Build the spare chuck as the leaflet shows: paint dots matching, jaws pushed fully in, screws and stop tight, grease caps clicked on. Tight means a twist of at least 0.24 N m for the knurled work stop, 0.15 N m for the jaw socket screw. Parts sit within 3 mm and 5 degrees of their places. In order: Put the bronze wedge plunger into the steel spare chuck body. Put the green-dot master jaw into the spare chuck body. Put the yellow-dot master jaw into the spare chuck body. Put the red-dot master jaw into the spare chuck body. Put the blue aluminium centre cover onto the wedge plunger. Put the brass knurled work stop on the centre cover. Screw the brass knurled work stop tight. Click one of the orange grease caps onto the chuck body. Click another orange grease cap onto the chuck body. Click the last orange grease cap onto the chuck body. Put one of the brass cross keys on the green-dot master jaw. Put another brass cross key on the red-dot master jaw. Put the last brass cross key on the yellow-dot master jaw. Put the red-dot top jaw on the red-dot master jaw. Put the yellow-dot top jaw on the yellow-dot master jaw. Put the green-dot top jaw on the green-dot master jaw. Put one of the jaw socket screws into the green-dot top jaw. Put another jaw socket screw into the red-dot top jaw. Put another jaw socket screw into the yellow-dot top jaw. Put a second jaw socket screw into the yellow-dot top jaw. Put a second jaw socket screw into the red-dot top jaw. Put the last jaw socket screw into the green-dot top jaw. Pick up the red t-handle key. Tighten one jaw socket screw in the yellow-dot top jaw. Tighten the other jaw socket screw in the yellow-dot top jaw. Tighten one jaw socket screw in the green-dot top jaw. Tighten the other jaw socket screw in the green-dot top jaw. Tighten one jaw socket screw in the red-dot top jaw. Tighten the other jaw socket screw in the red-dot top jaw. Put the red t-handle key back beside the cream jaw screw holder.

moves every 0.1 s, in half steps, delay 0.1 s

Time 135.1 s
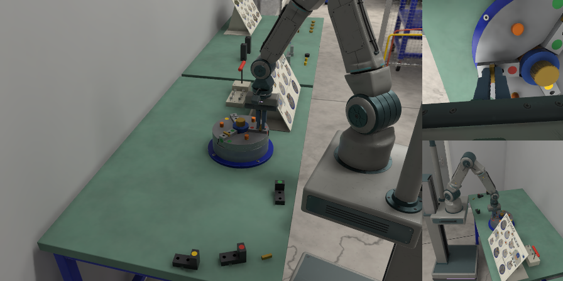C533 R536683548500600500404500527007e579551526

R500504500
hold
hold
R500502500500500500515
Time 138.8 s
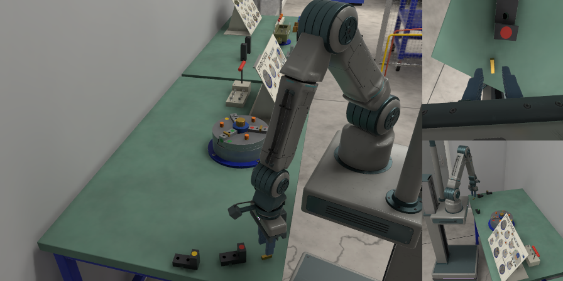C533 R528701422500600500465500594030e555562447

hold
hold
R502506500
R502514500500502500500
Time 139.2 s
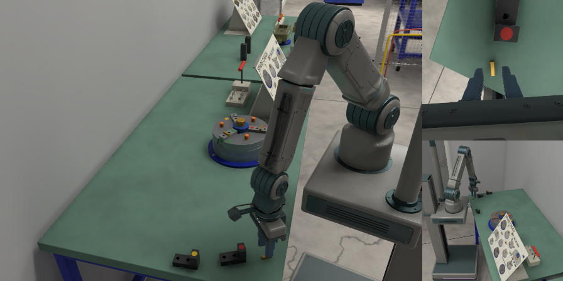C533 R528701422500600500466501594030e554563447

R504522501500506500500
R504526501500506502500
R504524501500504502500
R502518500
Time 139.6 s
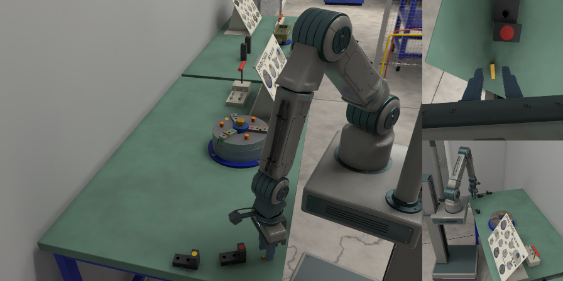C533 R528706423500600499469500595030e552566444

R500508500
hold
R502500500500500500470
hold
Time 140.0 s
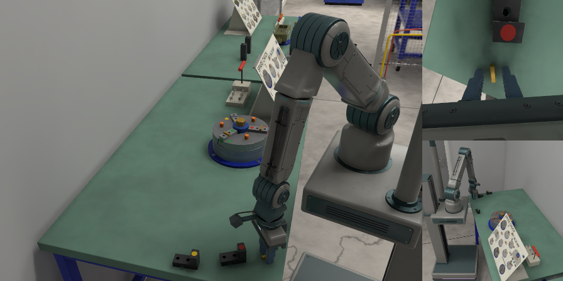C533 R529708422500600499469500595030e552567444

hold
hold
R500498500
R500488500
R499476506
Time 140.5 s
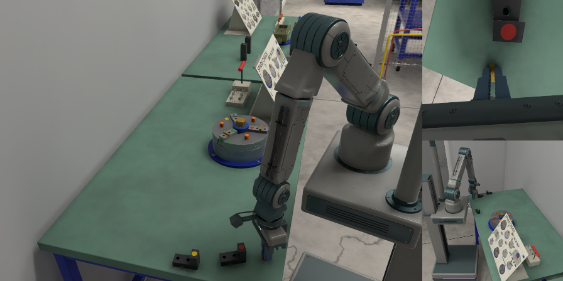C533 R529708422500600499469500595007e552566444

R497464526
R497460553
R494464579500502498500
R492470595
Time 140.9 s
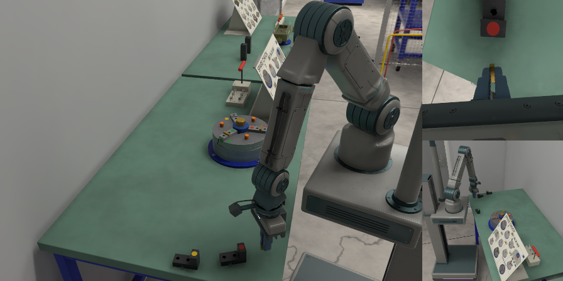C533 R528701428499600499469500595007e554561450

R491474601
R491476601
R493476601502502500500
R493474601
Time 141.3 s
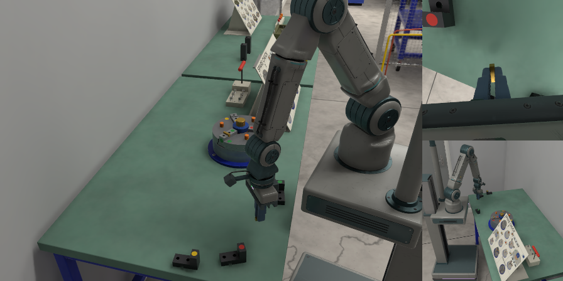C533 R526695449500600499470501595007e555555466

R493474601
R491474601500502500500
R491476601
R491476599
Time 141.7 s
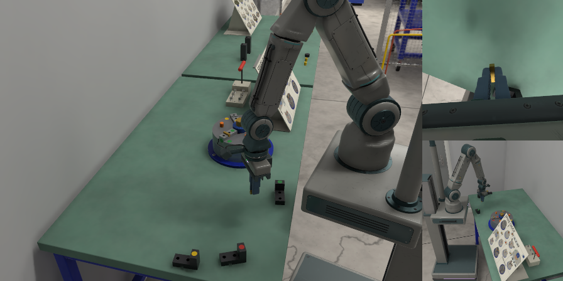C533 R523689474500600499471500596007e560550485

R491474601
R493474601
R493476601500502500500
R491476601
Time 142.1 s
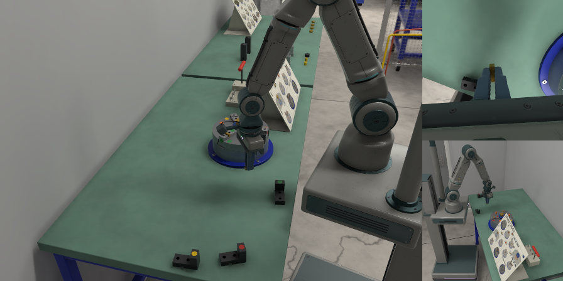C533 R521684493500600499471501596007e564548494

R491474601
R493474601502502500500
R493474601
R491476599
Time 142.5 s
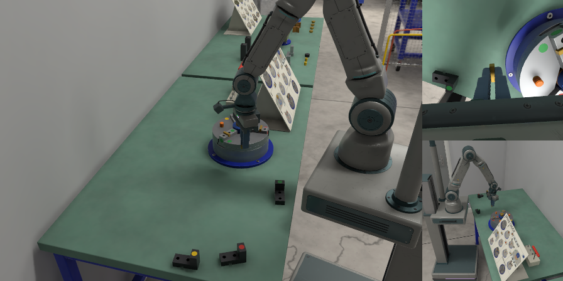C533 R519678518499600500473500596007e569547506

R491476599
R493476601500502500500
R492480603e496512534
R490488603
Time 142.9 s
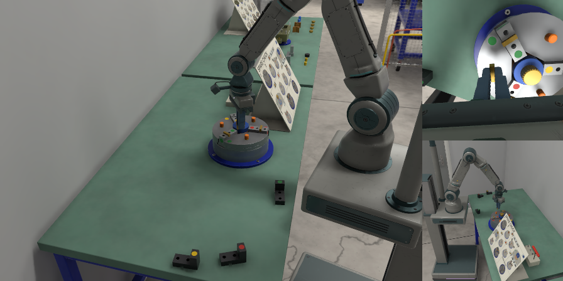C533 R517672540500600499474501596007e569549514

R491502601
R493516601502502500500
R493528591
R493536575
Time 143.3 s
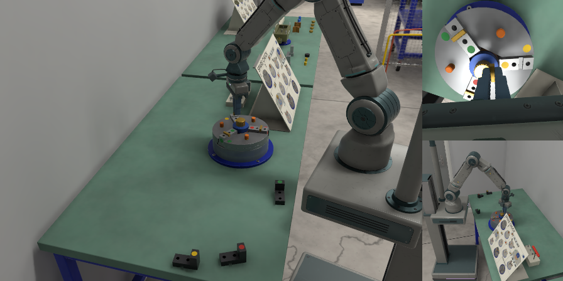C533 R514674562500600499475500597007e565556525

R495534546
R497524522
R500512508
hold
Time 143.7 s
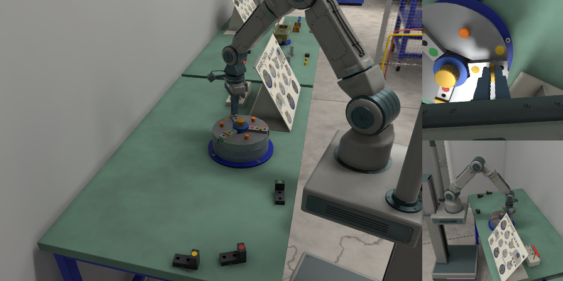C533 R513680571499600500474500597007e563561531

hold
hold
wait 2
R500506498500502498500
R500510498
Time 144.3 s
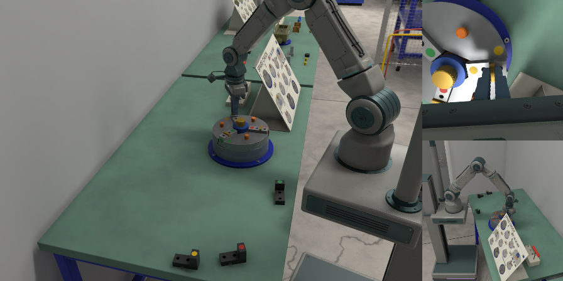C533 R513681571499600500475500597007e563561531

R499512498
R500510500
R500508500
R500508500
